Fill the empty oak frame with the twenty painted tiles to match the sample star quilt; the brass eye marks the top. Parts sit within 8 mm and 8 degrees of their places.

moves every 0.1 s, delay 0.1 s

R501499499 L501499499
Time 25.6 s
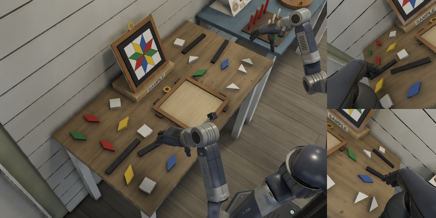C553 R619752538500600500420500560096t515488623i521606624m504606625r487607622l472604602e670755478 L510748394500600500580500441096t515512623i521394624m504394625r487393622l472396602e543745317

hold
Li501500500r500511501l500502501
Li502500500m501500500r500542494l502524507
L500500499i502500500m502500500r502563467l506554496
Lr503550448l507561468
Ll505538455
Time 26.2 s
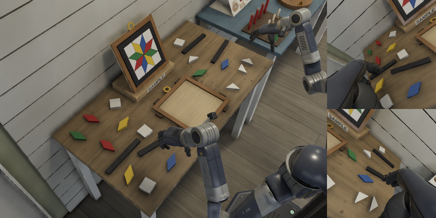C553 R619752538500600500420500560096t515488623i521606624m504606625r487607622l472604602e670755478 L510748394500600500580500441096t515512623i523394624m506394625r489457590l477451597e543745317

Ll501511465
Ll500500486
Lr500500498l501500496
Lr500499496l501499497
Ri501500500r500489501l500498501 Ll500499497
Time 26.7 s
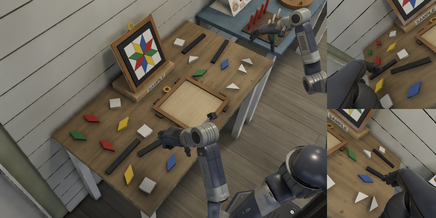C553 R619752538500600500420500560096t515488623i521606624m504606625r487606622l472604602e670755478 L510748394500600500580500441096t515512623i523394624m506394625r490460568l479462561e543745317

Ri502500500m501500500r500458494l502476507 Lr500500498l500499498
Ri502500500m502500500r502437467l506446496 Lr500500499
Rm502500500r503450448l507439468
Rl505462455
Rl501489465
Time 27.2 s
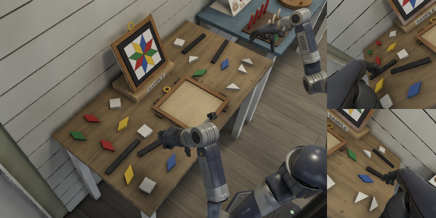C553 R619752538500600500420500560096t515488623i523606624m506606625r490539575l479537576e670755478 L510748394500600500580500441096t515512623i523394624m506394625r490460566l479461560e543745317

Rl500501487
Rr500500498l501500496
Rr500501496l501501497 B504497499
Rl500501497 B513489498
Rr500501497 B525478496
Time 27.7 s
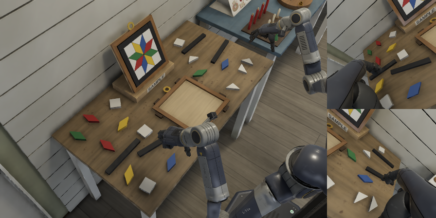C553 R619751541500600501420500560096t515488623i523606624m506606625r490540567l479539560e669755481 L509748397500600501580500440096t515512623i523394624m506394625r490460566l479461560e542745321

B534470495
B538466494
B537467494
B532472495
B522481497
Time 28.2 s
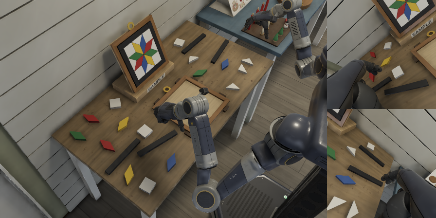C553 R617753568500600499421501561096t515488623i523606624m506606625r490540566l479539560e666754506 L505749427500600499579499439096t515512623i523394624m506394625r490460566l479461560e535745348

B509492499
hold
hold
hold
hold
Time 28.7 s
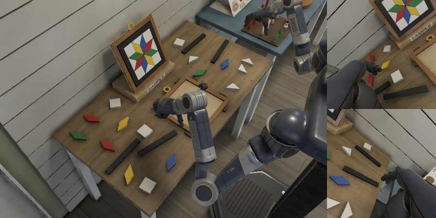C553 R617751568500600500421500562096t515488623i523606624m506606625r490540566l479539560e666755508 L505748427500600500579500439096t515512623i523394624m506394625r490460566l479461560e535745351

hold
hold
hold
hold
hold
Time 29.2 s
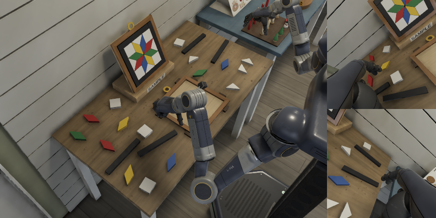C553 R617752569500600500421500562096t515488623i523606624m506606625r490540566l479539560e666755509 L504748428500600500579500438096t515512623i523394624m506394625r490460566l479461560e535745351

R500502499500503500500t500503501i500494501m500497500 L499502497t500497501i500506501m500503500
R500507499500506500500t500511501i500485501m500488500 L497506494t500489501i500515501m500512500
R501512498500511500500t500512501i501486501m500488500 L495511487500499500500t500488501i501514501m500512500
R501516497500517500500t500513500i501489500m500488500 L493515481500498500500t500487500i501511500m500512500
R501520496501522500500t500511500i500489500m500488500 L491518476500498500500t500490500i500504500m500510500
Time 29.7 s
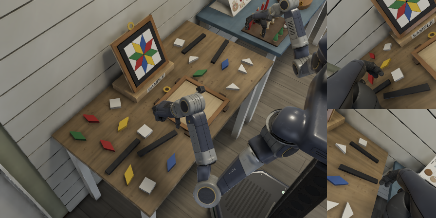C553 R617757569500600500433500574076t515501624i524590626m506593625r490540566l479539560e665759504 L502753423500600500580500440076t515499624i524410626m506407625r490460566l479461560e540749347

R501524496501525500500t500513500i500489500m500488500 L488522472500498500500t500494500i500504500m500505500
R501528496500526500500t500514500i500489500m500488500 L487526471500497500500i499500500m501500500
R501530496500527500500t500511500i500495500m500490500 L488528472t500494500i500503500m500501500r500500498l500500499e530516487
R501532497500527500500t500503500i500496500m500495500 L488530472500498501500t500499500i500501500m500502500r500500499l500499500e530515489
R502532497500527500500t500502500m500497500 L488531471500497501500t500496500i500502500m500503500e530515492
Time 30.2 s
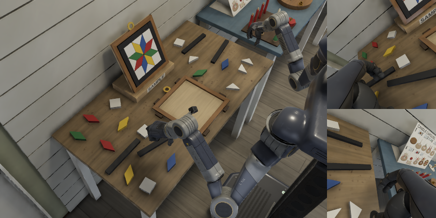C553 R617773567500600500477500597044t515518624i524576626m506576625r490540566l479539560e661768491 L495768408500600500582500443062t515491624i524414626m506413625r490460565l479461559e556758340

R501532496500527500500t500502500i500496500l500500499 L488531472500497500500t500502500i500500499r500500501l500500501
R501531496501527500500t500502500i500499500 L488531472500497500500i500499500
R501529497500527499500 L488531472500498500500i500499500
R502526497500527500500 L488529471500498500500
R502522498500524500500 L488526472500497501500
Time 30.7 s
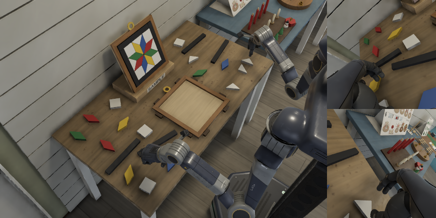C553 R618791565500600500533500594041t515519624i524574626m506575625r490540566l478539559e656771485 L487786391501600500585500448063t515492624i524414625m506414625r490460566l479461560e569764339

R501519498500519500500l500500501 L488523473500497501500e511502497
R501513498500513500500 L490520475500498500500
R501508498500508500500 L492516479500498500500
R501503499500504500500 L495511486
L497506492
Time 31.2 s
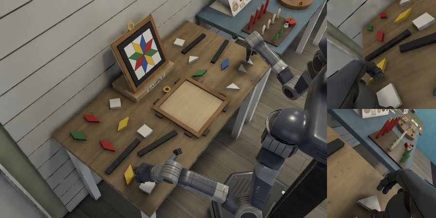C553 R618796565500600500550500587041t515519625i524574626m506575625r490540566l478539560e654771485 L483795380500600500587500450063t515492624i524414625m506414625r490460566l479461560e574765339

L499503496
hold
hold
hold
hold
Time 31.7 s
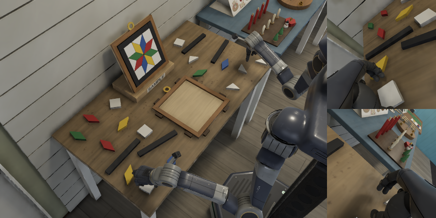C553 R618796565500600500550500587041t515519625i524574626m506575625r490540566l478539560e654771485 L482796379500600500587500451063t515492624i524414625m506414625r490460566l479461560e574765339

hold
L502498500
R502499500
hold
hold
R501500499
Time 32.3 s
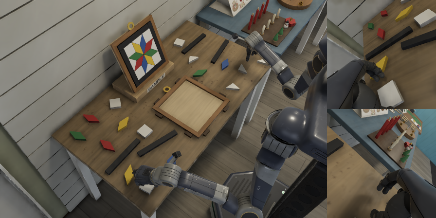C553 R618796565500600500550500587041t515519625i524574626m506575625r490540566l478539560e654771485 L482796379500600500587500451063t515492624i524414625m506414625r490460566l479461560e574765339

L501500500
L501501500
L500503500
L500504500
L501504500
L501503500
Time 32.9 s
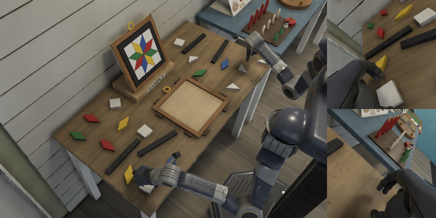C553 R618796565500600500550500587041t515519625i524574626m506575625r490540566l478539560e654771485 L482798380500600500587500451063t515492624i524414625m506414625r490460566l479461560e574766339

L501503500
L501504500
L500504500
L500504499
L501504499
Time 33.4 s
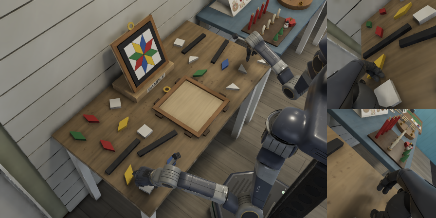C553 R618796565500600500550500587041t515519625i524574626m506575625r490540566l478539560e654771485 L482800380500600500587500451063t515492624i524414625m506414625r490460566l479461560e575766340

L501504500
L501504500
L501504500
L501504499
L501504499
